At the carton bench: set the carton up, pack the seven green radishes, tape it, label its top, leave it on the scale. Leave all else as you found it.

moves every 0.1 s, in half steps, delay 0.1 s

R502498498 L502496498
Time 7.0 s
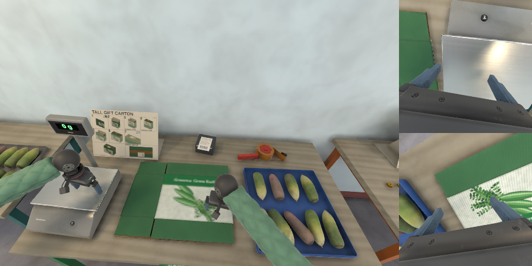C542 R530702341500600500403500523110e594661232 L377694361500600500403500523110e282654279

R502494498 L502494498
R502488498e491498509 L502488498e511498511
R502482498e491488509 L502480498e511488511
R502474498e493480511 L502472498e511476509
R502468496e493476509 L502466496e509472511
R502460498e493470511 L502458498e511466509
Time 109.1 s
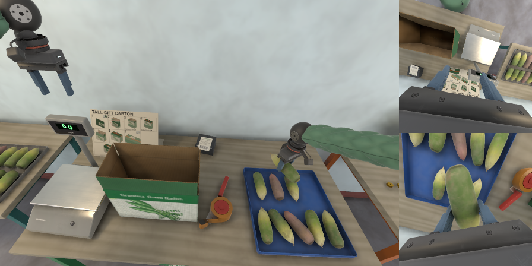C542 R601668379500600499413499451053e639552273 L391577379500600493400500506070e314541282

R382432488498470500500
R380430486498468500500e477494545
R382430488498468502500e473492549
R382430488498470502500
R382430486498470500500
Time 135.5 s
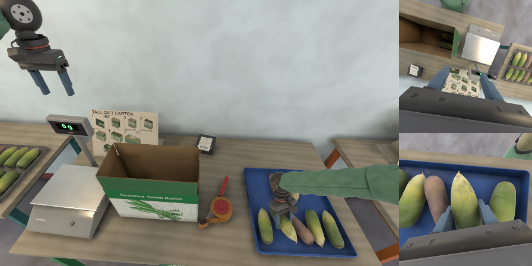C542 R604711332518585450406500466055e630565286 L391577379500600493400500506070e314541282

R451376508500484500500e516460484
R429384514498476500500e502474502
R414394520496472500500e488484521
R408404523498470500500e480488535
R402404523498468500500
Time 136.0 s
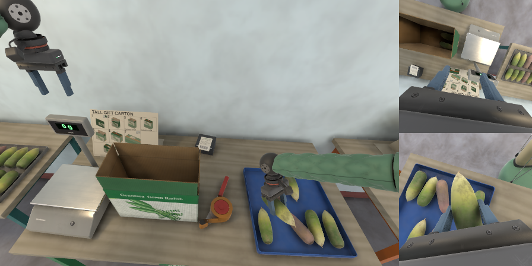C542 R587683336527585454414500448055e634557282 L391576379500600493400500506070e314541282

R404402519498468500500
R404402519498468502500
R402402519498466502500
R402402519498468500500e455486564
R402404521498468500500e450482568
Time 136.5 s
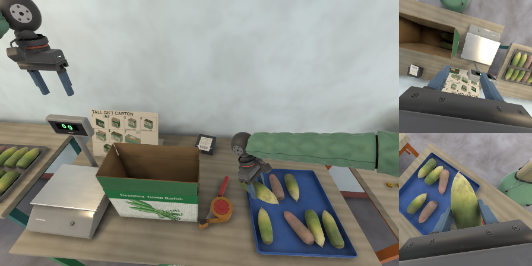C542 R559655343540585465437498423055e627552293 L391576379500600493400500506070e314541282

R402406523498468500500e444480571
R400410522498470500500e438478574
R394416522498470500500
R388424523498470500500
R384436525498472500500
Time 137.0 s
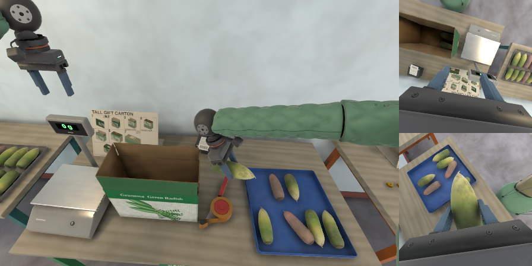C542 R531633351549584477462497408055e612546310 L391577379500600493400500506070e314541283

R374444527498474502500
R370460527500476500500e378460593 Le516508512
R367474530500476500500e367452590
R368488529500480500500e364478580
R368506527500482502500e369504569
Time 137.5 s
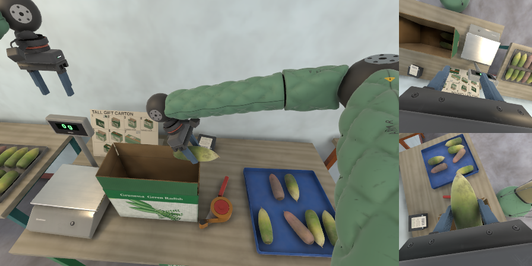C542 R500624358552584487482496402055e589539328 L391577379500600493400500506070e314541283

R382538524500484502500e376526559
R404572519500486500500e385548548 Le516512514
R441602513500490500500e411562532 Le513506511
R476624505500494502500e440572519
R502638500502498502500e461582509
